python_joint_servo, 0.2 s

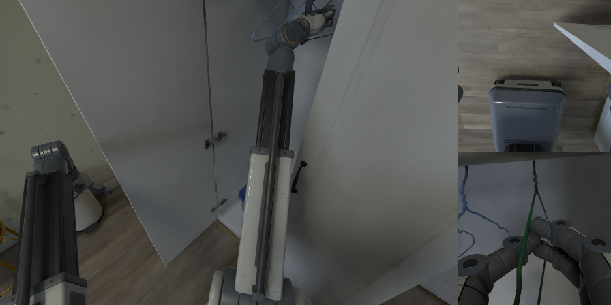R joints 57 127 171 124 38 -46, 315 -809 1366, 3 -98 19, -100 -3 -2, 0, tips 0 -3 145, 12 4 146, -12 5 146. L joints -18 99 238 0 -99 107, 670 -26 826, 0 0 -100, 0 -100 0, 126, tips 0 75 145, 12 -74 147, -12 -74 147. Torso joints 458. Camera 19 -63 1437, 52 -55 -65, -73 -68 0
right.servo_j([0.996, 2.210, 0.171, 2.165, 0.663, -0.807])
right.gripper.move(0.000)
right.move_thumb(0.000, -0.003, 0.145)
right.move_index(0.012, 0.004, 0.146)
right.move_middle(-0.012, 0.005, 0.146)
left.servo_j([-0.306, 1.730, 0.238, 0.000, -1.731, 1.876])
left.gripper.move(0.126)
left.move_thumb(0.000, 0.075, 0.145)
left.move_index(0.012, -0.074, 0.147)
left.move_middle(-0.012, -0.074, 0.147)
torso.move(0.458)

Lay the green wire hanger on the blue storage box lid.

right.move_thumb(0.000, 0.003, 0.142)
right.move_index(0.012, -0.002, 0.144)
right.move_middle(-0.012, 0.002, 0.144)
